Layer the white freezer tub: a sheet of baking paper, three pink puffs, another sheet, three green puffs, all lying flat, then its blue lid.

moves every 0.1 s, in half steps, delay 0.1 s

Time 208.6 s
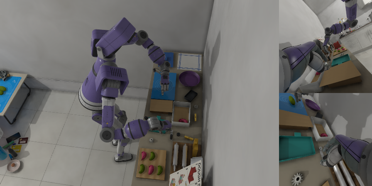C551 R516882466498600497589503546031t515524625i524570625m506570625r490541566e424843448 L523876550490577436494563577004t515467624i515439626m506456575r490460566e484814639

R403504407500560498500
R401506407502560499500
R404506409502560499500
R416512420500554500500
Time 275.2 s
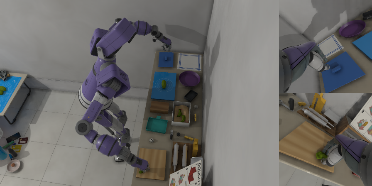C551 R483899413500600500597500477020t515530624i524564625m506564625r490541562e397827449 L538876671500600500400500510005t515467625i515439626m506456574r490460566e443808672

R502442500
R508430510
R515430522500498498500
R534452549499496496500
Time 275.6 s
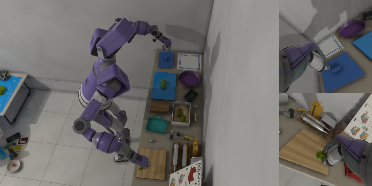C551 R485884415501600500597499477019t515530624i524564625m506564625r490541562e394821448 L538876671500600500400500510005t515467625i515439626m506456574r490460566e443808672

R550480576499494496500
R563494591499494494500
R569500599499492494500
R569500601501492494500
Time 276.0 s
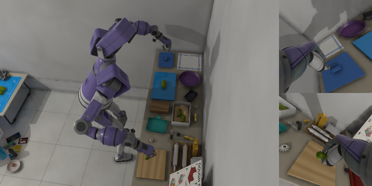C551 R497882434505600499598495482019t515530624i524564625m506564625r490541562e398827449 L538876671500600500400500510005t515467625i515439626m506456574r490460566e443808672

R570500603502492492500
R569500601500492492500
R567500600499492494500
R570500603499492494500
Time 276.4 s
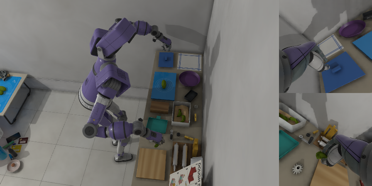C551 R513882456510600500599490487019t515530624i524564625m506564625r490541562e410840451 L538876671500600500400500510005t515467625i515439626m506456574r490460566e443808672

R570500603499492494500
R567498600499492494500
R567498600500492492500
R567500598502492492500
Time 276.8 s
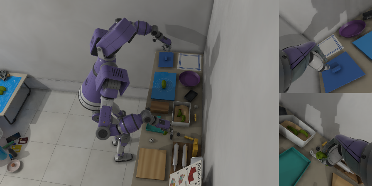C551 R526882476514599499599486493019t515530624i524564625m506564625r490541562e423849454 L538876671500600500400500510005t515467625i515439626m506456574r490460566e443808672

R570500603501492494500
R570500603499492494500
R567500600500492492500
R568500603500492492500
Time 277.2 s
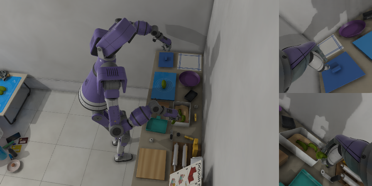C551 R544882501519598500598481499019t515530624i524564625m506564625r490541562e446861469 L538876671500600500400500510005t515467625i515439626m506456574r490460566e443808672

R567500598500492492500
R566500596501492494500
R559500588501492494500
R544504566499494494500
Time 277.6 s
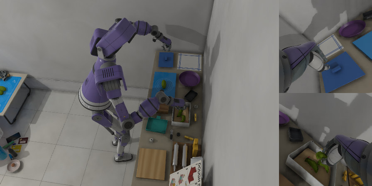C551 R556882520523597501597477504019t515530624i524564625m506564625r490541562e458863480 L538876671500600500400500510005t515467625i515439626m506456574r490460566e443808672

R530510546
R516518526500498498500
R507522512
R503516505
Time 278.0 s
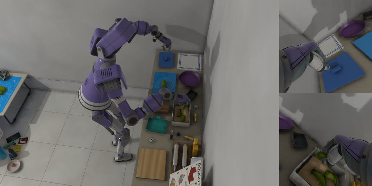C551 R563885529526597501596474507019t515530624i524564625m506564625r490541562e464864489 L538876671500600500400500510005t515467625i515439626m506456574r490460566e443808672

hold
hold
hold
R500516498
R500534498
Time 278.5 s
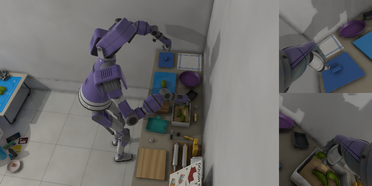C551 R563886530526597502596474507019t515530624i524564625m506564625r490541562e464864490 L538876671500600500400500510005t515467625i515439626m506456574r490460566e443808672

R500542500
R500544502
R500536502
R498526500
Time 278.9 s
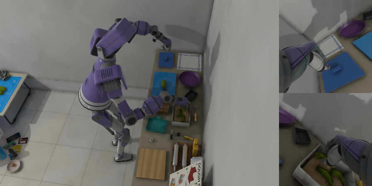C551 R563895530526597502596474507019t515530624i524564625m506564625r490541562e462865491 L538876671500600500400500510005t515467625i515439626m506456574r490460566e443808672

R498512500
hold
Rt500501500
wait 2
Lt500505501i500493501m500500504
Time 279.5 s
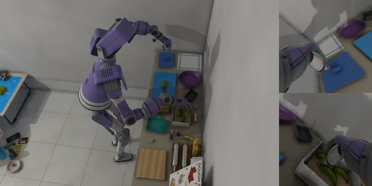C551 R563898530526597502596474507018t515531624i524564625m506564625r490541562e461865491 L538876671500600500400500510005t515467625i515439626m506456574r490460566e443808672

Lt500518502i501479502m499499519
Lt500533501i504467501m498472543
Lt500537498i507468499m499449544
Lt500527496i506476496m501448526
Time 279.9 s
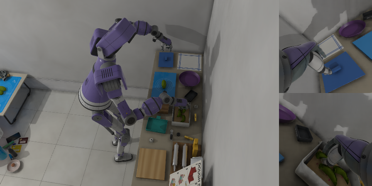C551 R563898530526597502596474507018t515531624i524564625m506564625r490541562e461865491 L538876671500600500400500510065t515498626i519406627m504431619r490460566e443808672

Li504488497m502464507
Lm501483500
hold
Lt500498501i501506501m500503500
